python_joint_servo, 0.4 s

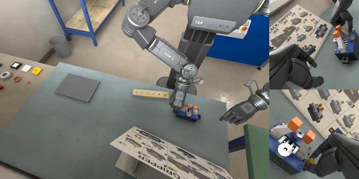R joints 89 27 -119 108 38 -65 103, 511 -65 47, 0 -1 -100, 100 -1 0, 3, tips 13 27 104, 13 48 106, 6 37 53, -8 36 47, -18 35 43. L joints 107 47 -137 109 30 -9 69, 526 132 102, 13 -18 -97, -69 69 -22, 13, tips 12 -21 105, 13 -58 106, 5 -36 62, -9 -34 56, -18 -33 50. Torso joints 771. Base. Camera 855 -166 677, -52 -18 -84, -30 95 -1
right.servo_j([1.561, 0.472, -2.078, 1.889, 0.664, -1.143, 1.800])
right.gripper.move(0.003)
right.move_thumb(0.013, 0.027, 0.104)
right.move_index(0.013, 0.048, 0.106)
right.move_middle(0.006, 0.037, 0.053)
right.move_ring(-0.008, 0.036, 0.047)
right.move_little(-0.018, 0.035, 0.043)
left.servo_j([1.865, 0.822, -2.391, 1.906, 0.516, -0.154, 1.208])
left.gripper.move(0.013)
left.move_thumb(0.012, -0.021, 0.105)
left.move_index(0.013, -0.058, 0.106)
left.move_middle(0.005, -0.036, 0.062)
left.move_ring(-0.009, -0.034, 0.056)
left.move_little(-0.018, -0.033, 0.050)
torso.move(0.771)
base.move(0.000, 0.000, 0.000)

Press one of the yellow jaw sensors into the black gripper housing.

right.servo_j([1.551, 0.469, -2.080, 1.882, 0.654, -1.140, 1.804])
right.gripper.move(0.000)
right.move_thumb(0.014, 0.038, 0.101)
right.move_index(0.015, 0.038, 0.102)
right.move_ring(-0.008, 0.035, 0.048)
left.move_middle(0.005, -0.036, 0.061)
